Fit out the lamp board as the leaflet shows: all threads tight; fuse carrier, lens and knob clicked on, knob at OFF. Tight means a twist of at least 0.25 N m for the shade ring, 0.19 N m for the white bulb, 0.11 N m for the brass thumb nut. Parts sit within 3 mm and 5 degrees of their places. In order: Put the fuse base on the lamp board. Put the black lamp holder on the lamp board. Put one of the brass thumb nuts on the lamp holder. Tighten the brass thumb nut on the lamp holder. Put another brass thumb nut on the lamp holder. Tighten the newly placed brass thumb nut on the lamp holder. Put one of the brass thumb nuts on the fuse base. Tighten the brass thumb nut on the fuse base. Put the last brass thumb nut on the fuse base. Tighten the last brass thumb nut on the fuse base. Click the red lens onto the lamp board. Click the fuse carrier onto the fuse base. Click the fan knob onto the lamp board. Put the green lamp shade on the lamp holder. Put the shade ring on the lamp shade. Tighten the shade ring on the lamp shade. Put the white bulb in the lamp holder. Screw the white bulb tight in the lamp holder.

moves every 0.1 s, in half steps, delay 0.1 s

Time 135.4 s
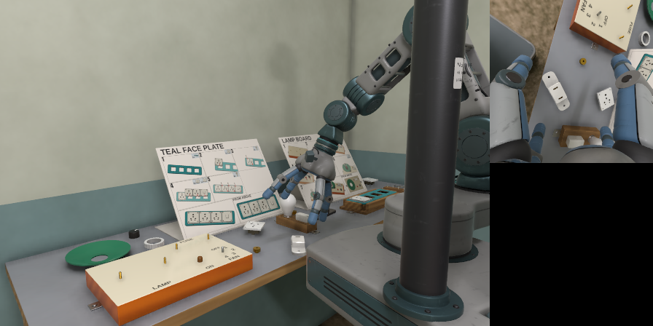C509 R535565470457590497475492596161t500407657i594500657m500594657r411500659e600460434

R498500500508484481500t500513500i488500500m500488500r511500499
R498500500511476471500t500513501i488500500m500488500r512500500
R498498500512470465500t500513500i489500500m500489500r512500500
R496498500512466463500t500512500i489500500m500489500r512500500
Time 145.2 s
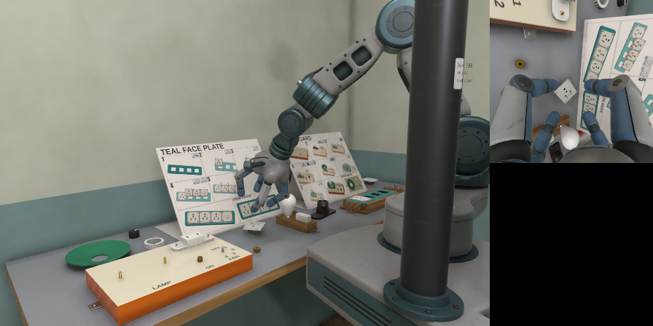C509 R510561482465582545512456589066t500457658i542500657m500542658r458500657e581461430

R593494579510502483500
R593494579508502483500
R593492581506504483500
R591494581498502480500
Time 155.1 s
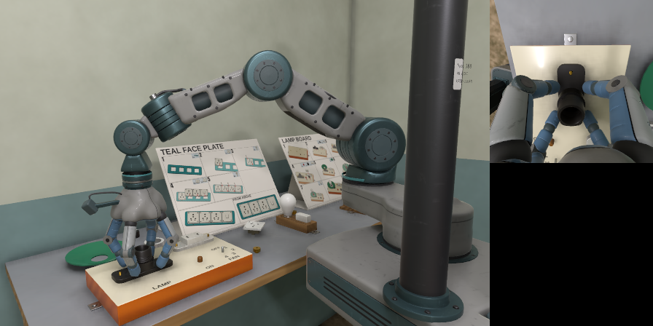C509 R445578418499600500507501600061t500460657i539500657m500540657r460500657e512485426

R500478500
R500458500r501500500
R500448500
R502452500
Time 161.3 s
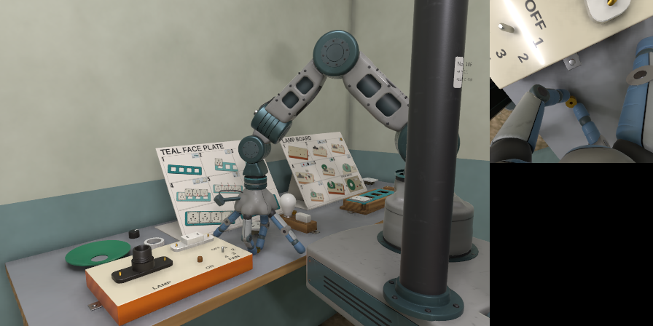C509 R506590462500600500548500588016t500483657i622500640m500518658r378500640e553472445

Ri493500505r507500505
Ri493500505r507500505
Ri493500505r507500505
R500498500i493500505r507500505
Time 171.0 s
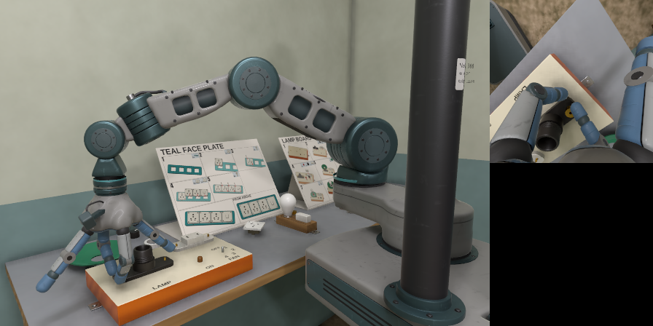C509 R434578407498600499431499573014t500479658i624500639m500511653r376500638e504489420

R483502450t500510496m500505502
R525504431502502502500t500516494m500501500
R564498473t500507497
R564496519t500501500
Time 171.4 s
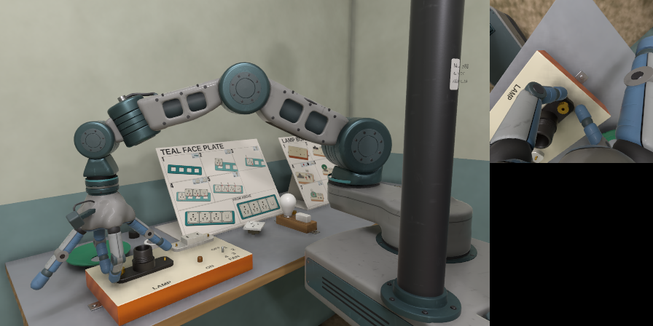C509 R434578406500600500436500577025t500479657i624500639m500523658r376500638e502490418

R548504533t500498501m500493498
R528502515m500484495
Rm500488496
Rm500494498
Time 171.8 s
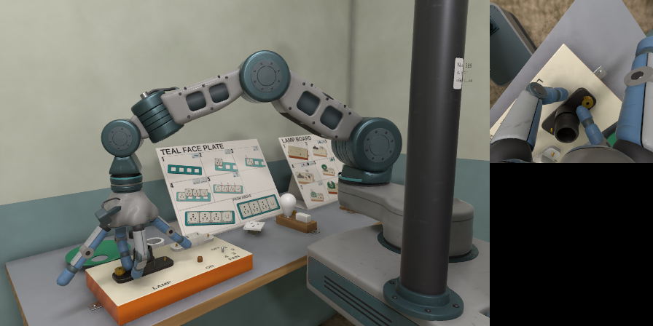C509 R443578408499600500436500577026t500479657i624500639m500524658r376500638e509486421

R497500506
R473500531e481522514
R445500552
R432500523m500501500
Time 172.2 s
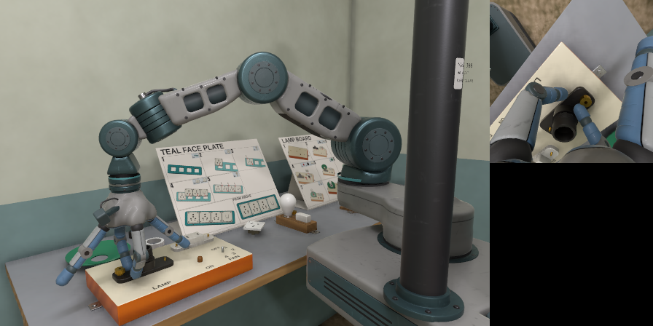C509 R441578411500600500436500576021t500479657i624500639m500518656r376500638e507488422

R443500470m500503501
R474498426
R521504429t500513496
R564500481t500504499
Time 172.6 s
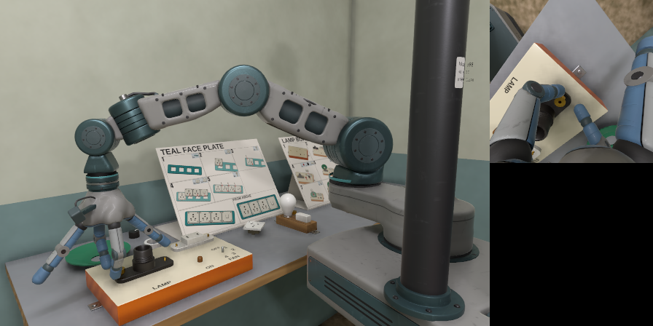C509 R431578408501600500435501576026t500475658i624500639m500520657r376500638e499492419

R562494534t500501500
R520502572
R485508590t500499500
R447510534m500496499e453540509
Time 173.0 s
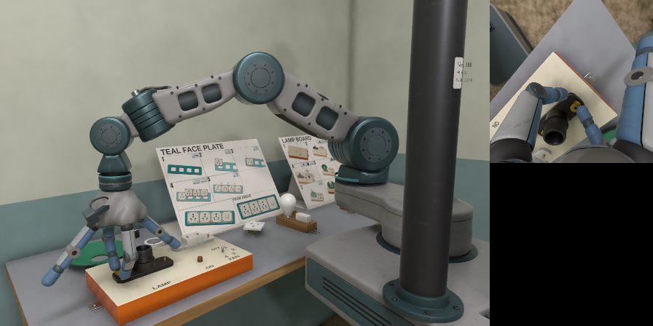C509 R439577409499600500434499575026t500479657i624500639m500524658r376500638e507487421

R440504466m500499500
R478496424
R512496400501498508500
R528496421t500496502
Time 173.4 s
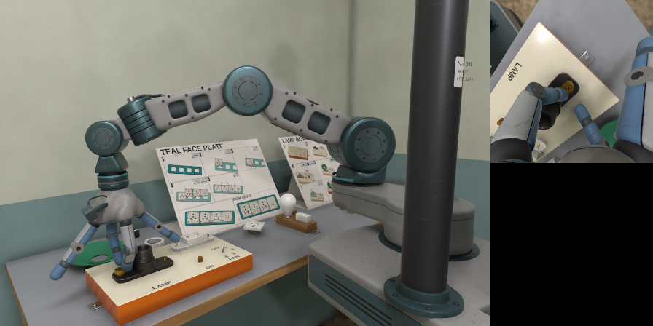C509 R435578417503600500437502577023t500480657i624500639m500521657r376500638e501492423

R544502501502502500500
R511498569
R474500595500508496500
R460498577502514496500m500504501
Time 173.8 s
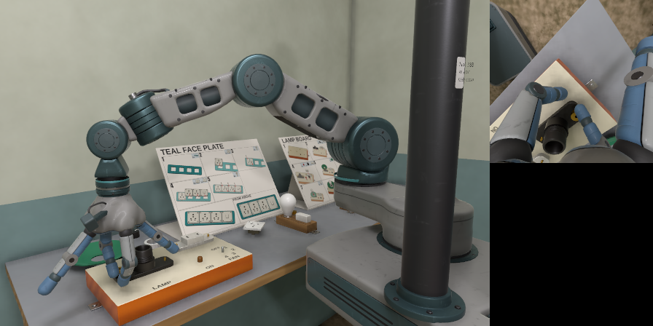C509 R437578403498600499431499572020t500478658i624500639m500517656r376500638e505488418

R463498510m500505501
R489502451t500511497e491508473
R525504433t500516495e523490469
R557500470t500509496e541480490
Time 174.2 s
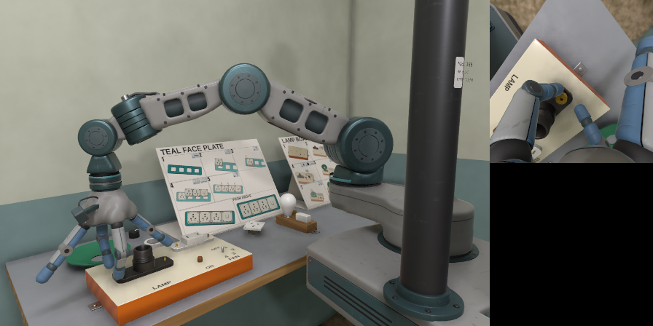C509 R432578411500600499435501576033t500469660i624500639m500521657r376500638e500491420

R552498515t500503499
R514502555t500498501m500491498
R468502562m500486496
R438502524500500498500t500497501m500493498
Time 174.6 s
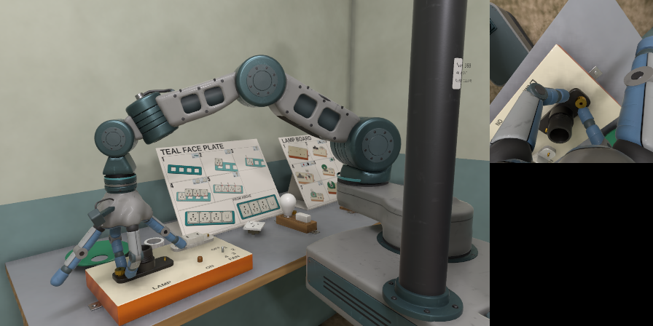C509 R440578411499600500436499577026t500481656i624500639m500526659r376500638e507488421

R447502475m500499499
R479500438t500507498m500501500
R530504437t500513496
R562496479t500504499
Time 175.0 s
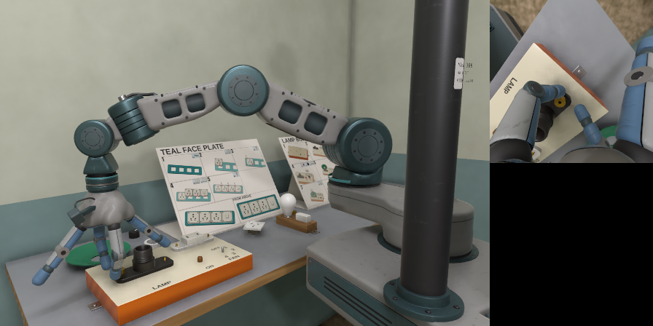C509 R431578408501600500435501576026t500476658i624500639m500521657r376500638e499492419

R553496527t500501500e544482522
R515504567t500499501
R482508580t500499500m500488497
R445500528t500499500
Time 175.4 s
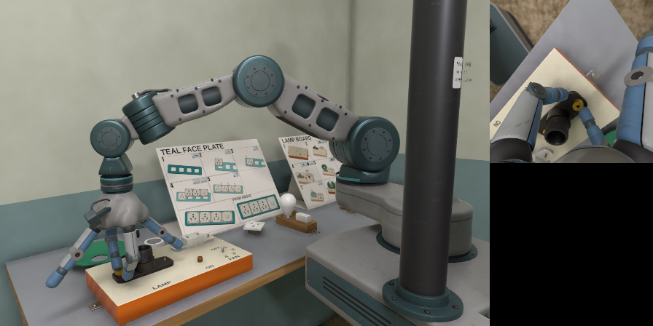C509 R439578407499600501435499576034t500480657i624500639m500532660r376500638e506488421

R447504473m500498500
R479498432
R514502418t500511496m500501500
R555502470t500506498
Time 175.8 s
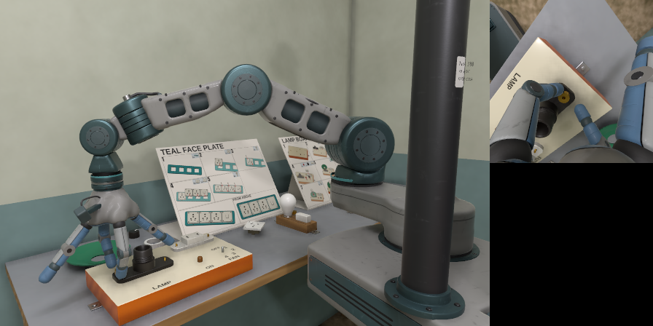C509 R432578409500600500435501576028t500474659i624500639m500521658r376500638e500492420

R553494527t500501500e548480521
R511502569
R477504585m500491497
R447500532m500492497
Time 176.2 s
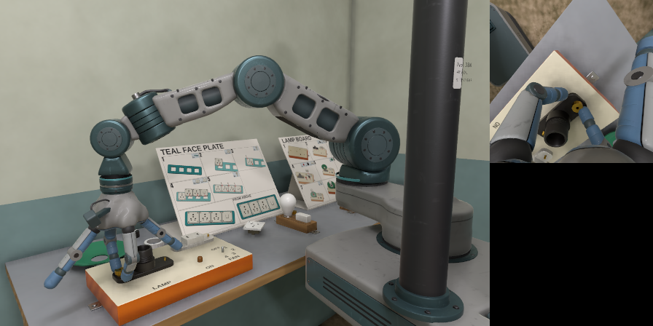C509 R439578409499600500435499576029t500479658i624500639m500527659r376500638e506489421

R449502475m500498499
R479500434t500506498
R516502426t500513496
R557500472t500506498
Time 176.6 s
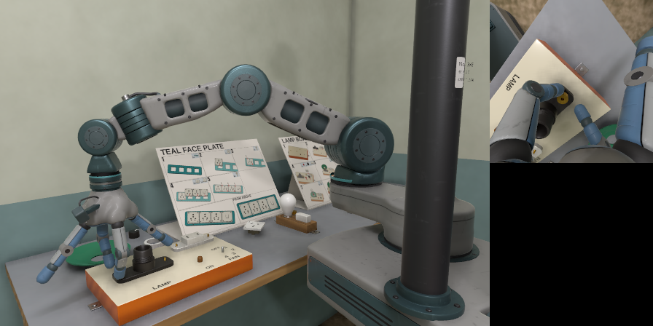C509 R432578409501600500435501576027t500475659i624500639m500521657r376500638e500492420

R558496520t500501500e552478519
R544504536t500499500m500497499
R536510538m500495499
R534510539m500493498
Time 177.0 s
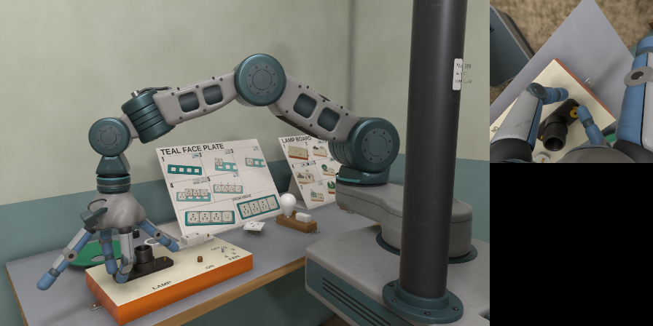C509 R438577403496600499432498574029t500480657i624500639m500527659r376500638e508487418

R532512539m500491497
R529512543m500490497
R507512570m500489497
R481510592
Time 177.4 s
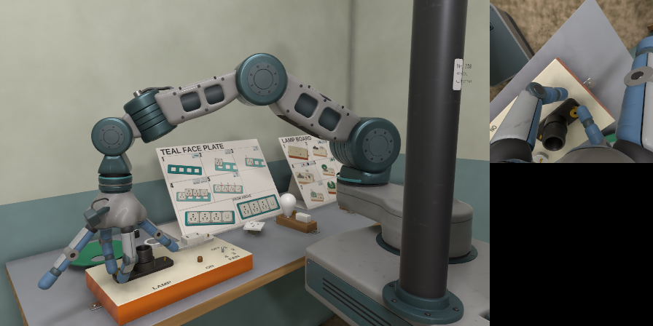C509 R437577403495600498431498572028t500479657i624500639m500526659r376500638e508487419

R457512547m500494498
R445504474m500502500
R482500425m500505502
R516500398501498506500t500495503m500505502
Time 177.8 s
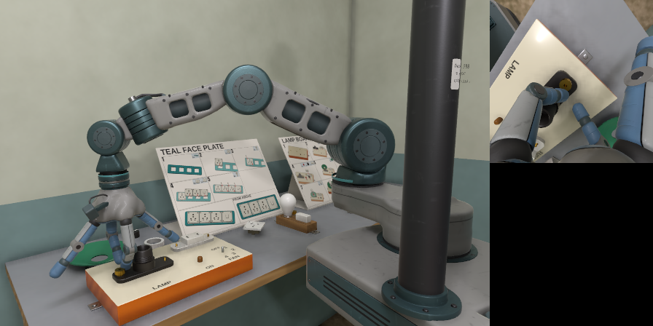C509 R434578418502600500436501577016t500481656i624500639m500516656r376500638e501492424

R555504434502498500500t500485507
R557506510t500487506e543484512
R511500567t500498501m500501500e516502535
R476502597t500501499
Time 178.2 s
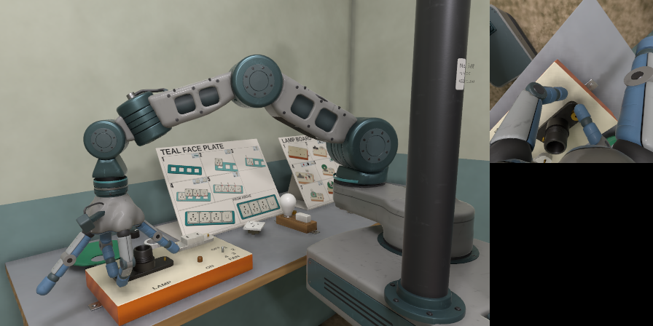C509 R438578402498600500433499574024t500477658i624500639m500520657r376500638e506488417

R452496575502512498500t500502499m500514505
R449502513500508498500m500524511
R477500472500516502500t500508498m500508504
R513498471500528504500t500516496m500501501
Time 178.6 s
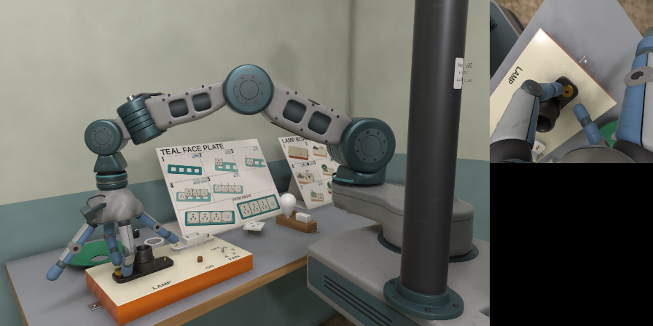C509 R434578415502600500436501576032t500468660i624500639m500519656r376500638e500492422

R531496489500522502500t500513496
Rt500508497m500498499
Rt500502498
Rt500497501
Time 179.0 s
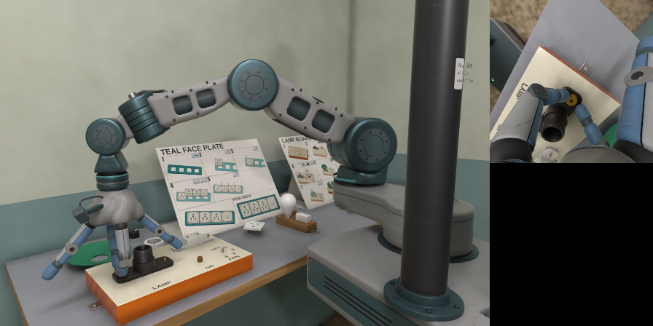C509 R436577410500600500446500584021t500483656i624500639m500523658r376500638e503490421

R502500502t500495502
R502500502500502500500
R500500502500506500500t500504501m500495500
R500500502500512500500t500505500
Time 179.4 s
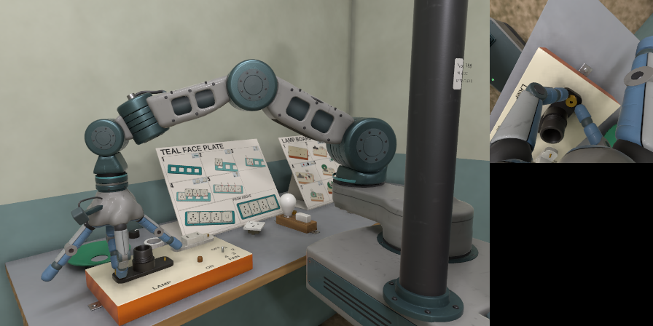C509 R436577410500600500447500585024t500479657i624500639m500522658r376500638e503490420

R500500500500514500500t500506500m500495500
Rt500501499
Rt500509496i499500501m500487494r501500501
Rt500517490i496500503m500475485r504500504
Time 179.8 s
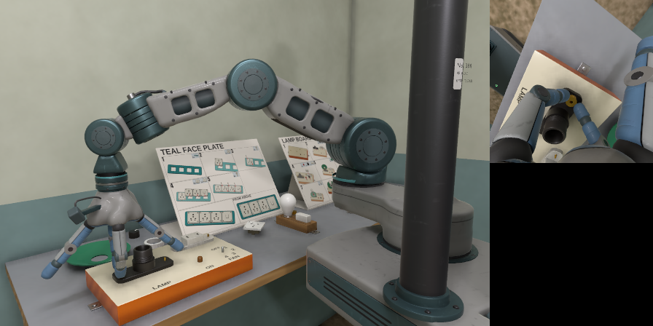C509 R436577410500600500453500588017t500483658i624500639m500519658r376500638e503489420

R500502500t500524485i493500506m500466475r507500506
R500506500t500522486i493500506m500468477r507500506
R502510502500506500500t500515491i493500505m500476483r507500506
R502512502500518500500t500516490i493500505m500475482r507500505
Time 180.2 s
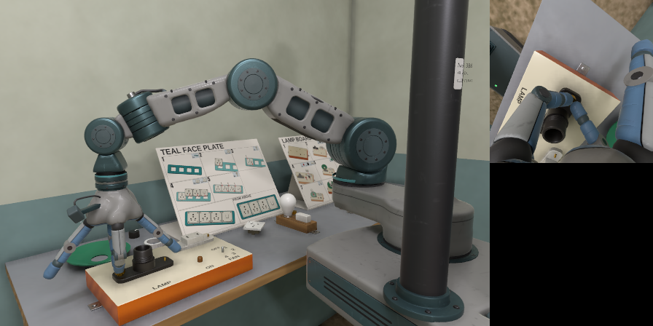C509 R435577409500600500453500588002t500490654i618500643m500511654r382500643e503489420

R502512502502528498500i493500505m500474481r507500505
R502512502502532498500i493500505r506500504
R502512502500532498500i493500505r507500504
R502512502500532498500e500510502
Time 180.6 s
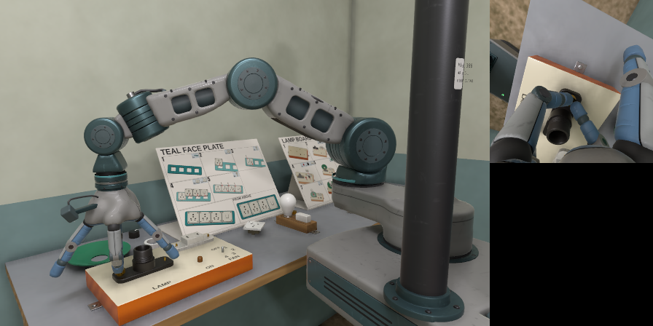C509 R435577409499600500467500594002t500490654i611500649m500511654r389500649e503489420

R502512500500532498500r506500503
R504512500500530500500i500500499r506500503
R504512500500524500500i501500499r507500503
R504512500500514498500i500500499r506500503
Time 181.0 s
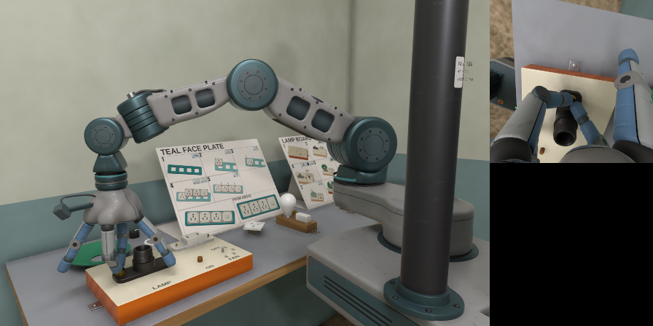C509 R435577410499600500492500600002t500490654i605500653m500511654r397500653e503490420

Ri495500502
hold
Ri493500504
R504510500t500515491i497500502m500476483r498500499
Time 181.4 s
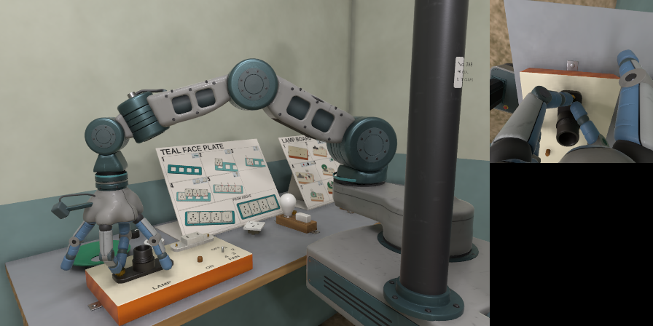C509 R435577410499600500498500600002t500490654i602500653m500511654r402500656e503489420

R504504500t500506496i508500495m500487492r489500494
R504502500t500494501i515500491m500503500r481500489
Rt500489503i519500488m500510503r483500489
Rt500487504i518500487m500513504r486500490
